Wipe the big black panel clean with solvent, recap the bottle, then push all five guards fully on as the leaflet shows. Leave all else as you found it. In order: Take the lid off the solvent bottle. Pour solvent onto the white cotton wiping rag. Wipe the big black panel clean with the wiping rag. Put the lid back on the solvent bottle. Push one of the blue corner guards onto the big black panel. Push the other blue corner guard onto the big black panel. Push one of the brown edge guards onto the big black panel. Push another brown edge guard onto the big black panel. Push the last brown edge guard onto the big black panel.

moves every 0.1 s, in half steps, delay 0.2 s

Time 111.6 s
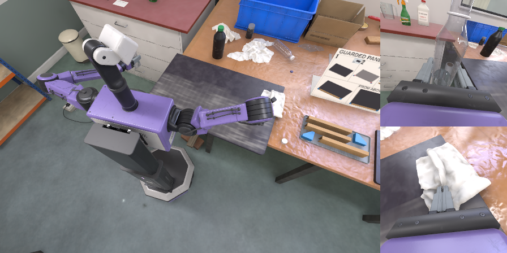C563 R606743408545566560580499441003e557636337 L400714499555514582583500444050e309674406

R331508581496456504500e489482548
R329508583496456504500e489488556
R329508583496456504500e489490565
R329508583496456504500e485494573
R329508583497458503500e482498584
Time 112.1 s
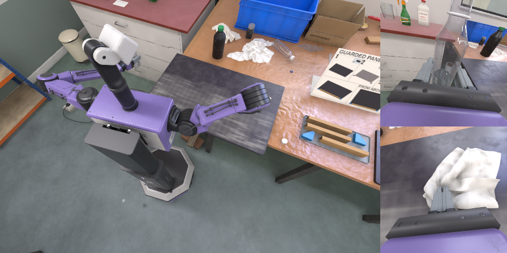C563 R571743425524569569594499467003e554631348 L400714499555514582583500444050e309674406

R328506581499460501500e475498591
R328506581499460501500e466498599
R328506581499462501500e454500607
R328506581499464501500e441502611
R328506581500468503500e428504611
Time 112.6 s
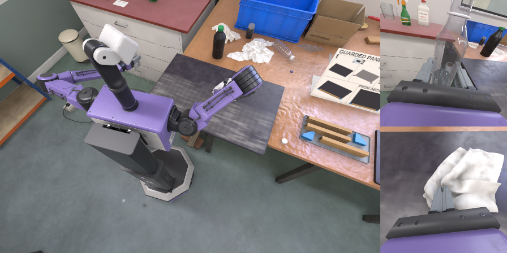C563 R536743442504569572600499495003e547629368 L400714499555514582583500444050e309674406

R329506580501472501500
R329504580501476501500
R328504578501478501500e395512596
R328504581501480501500e384514587
R328504581501484501500e373516578
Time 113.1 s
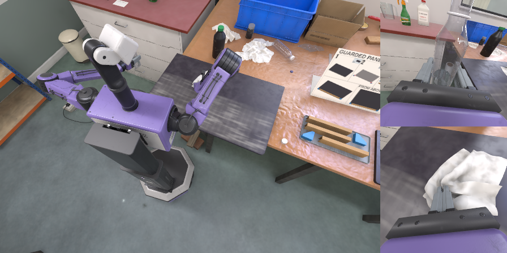C563 R500743458490568572599500514003e529630390 L400714499555514582583500444050e309674406

R328504581504488502500e368522566
R329504577504492502500e366526555
R335504575506494503500e372532544
R345504568504494502500e396538535
R366504560504494502500e425542528
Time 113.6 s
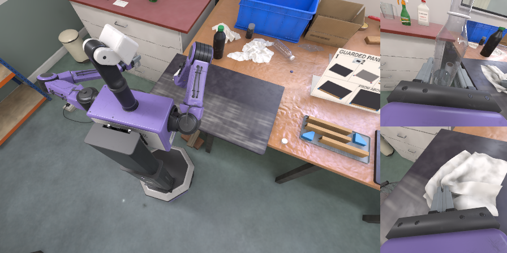C563 R465743475484566573598500521003e501633404 L400714499555514582583500444050e309674406

R396504546503492500500e461542522
R464504517500496500500
R532504484497500500500
R584506461496504501500
R604506451
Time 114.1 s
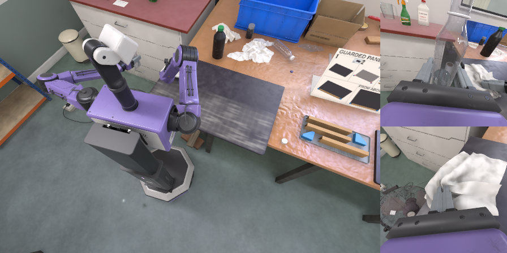C563 R449743482482565574597499524003e494639407 L400714499555514582583500444050e309674406

R609506450494502500500e587482477
R603506452e579482474
R572506467496502498500e552488480
hold
hold
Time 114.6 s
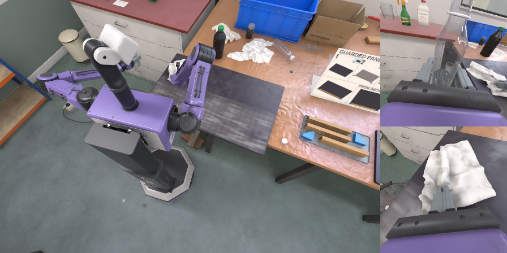C563 R469743472483566573598500522003e512635403 L400714499555514582583500444050e309674406

R504506499
hold
L506500503503500503500
L529504511512502516500
L557508521523504531500
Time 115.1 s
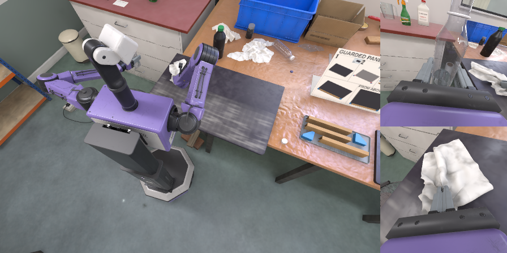C563 R471743472484566573598500521003e513635402 L400714499555514582583501444050e309674406

L578512529532504541500
L585514534535504544500
L585512534536504546500
L585512534536504546500
L585512531535504547500
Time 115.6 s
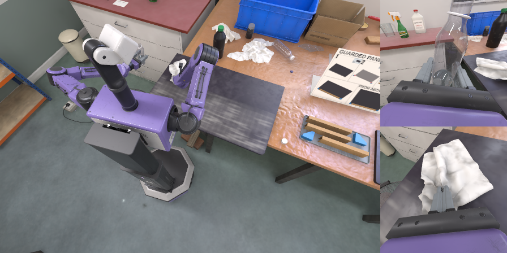C563 R471743472484566573598500521003e513635402 L414716505554511583577534446050e318675421

L585514531535504547500
L582514528535504547500
L578514526536504546500
L573514520535504544500
L566516516533504543500
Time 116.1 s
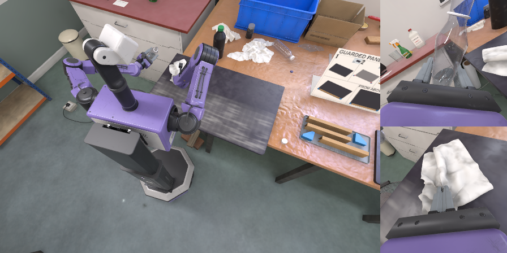C563 R471743472484566573598500521003e513635402 L432719511553507584557570458050e335676435

L559516508532502541500e558512528
L551518502532500538500e554510524
L541520495532500538500e546514518
L534518490531500537500e540508515
L529514490530500535500e536502513
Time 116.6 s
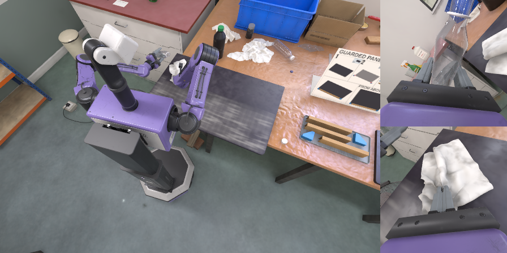C563 R471743472484566573598500521003e513635402 L444723513553502585532592478050e348678442

L524508491525500531500e532498511
L519498494521500526500e521494508
L511490498516500521500
L504488499512500513500
L503490500507500507500
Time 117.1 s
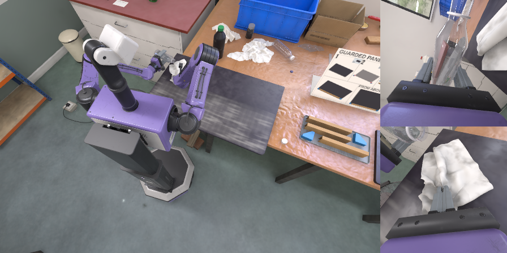C563 R471743472484566573598500521003e513635402 L449724511553498585510599496050e353677444

L500496500504500504500
L501498501
hold
L501498501
hold
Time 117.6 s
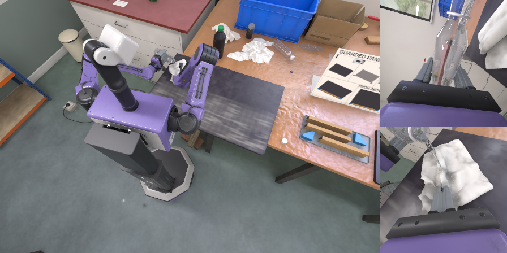C563 R471743472484566573598500521003e513635402 L449722511553497585506600499050e354677444

hold
L500498500501500501500
hold
hold
hold
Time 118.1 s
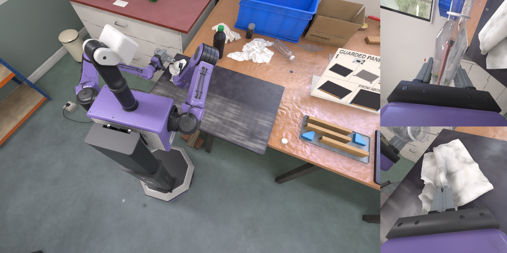C563 R471743472484566573598500521003e513635402 L449722511553497585506600500050e353676444

hold
hold
hold
L501498501501500501500
hold
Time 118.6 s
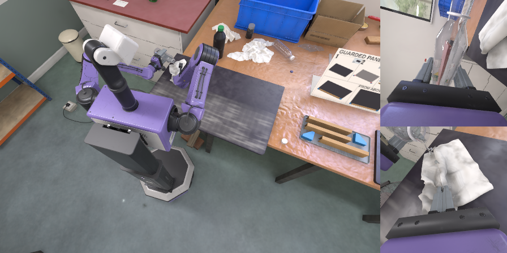C563 R471743472484566573598500521003e513635402 L449722511553497585506600500050e353676444

hold
hold
hold
hold
L501502499
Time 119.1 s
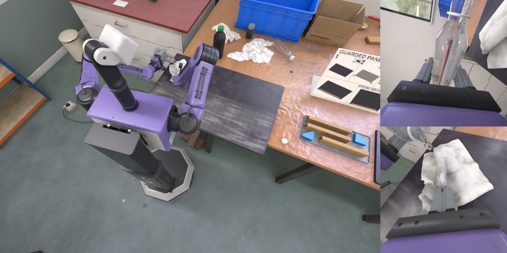C563 R471743472484566573598500521003e513635402 L449722511553497585505600500050e354676444

L501502499501500501500
hold
L501502501
hold
L501504501496500496500
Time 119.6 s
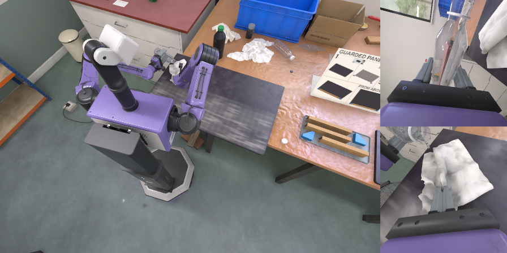C563 R471743472484566573598500521003e513635402 L449722511553497585505600501050e354676444

L500508500489500488500
L501520499477500475500
L500526500466500463500
L491512502460500453500
L478488506457500450500
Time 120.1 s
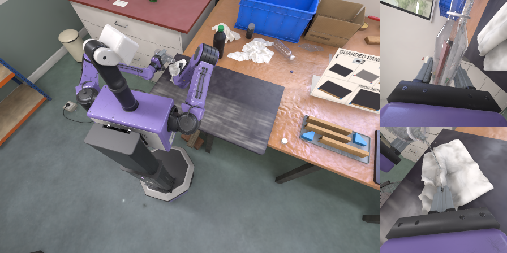C563 R471743472484566573598500521003e513635402 L449725511553499585517598490050e353678444

L464466505456500448500
L453458505456500448500
L439460496458500449500
L428468490460498450500
L419476482463496453500
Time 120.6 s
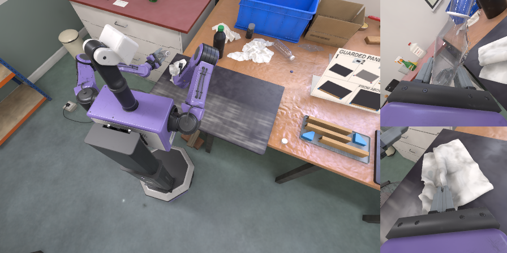C563 R471743472484566573598500521003e513635402 L441719512554507584551577461050e342676440

L415482478464496454500
L409488475464494454500
L402492470467494455500
L395494468467494455500
L394494467467494455500
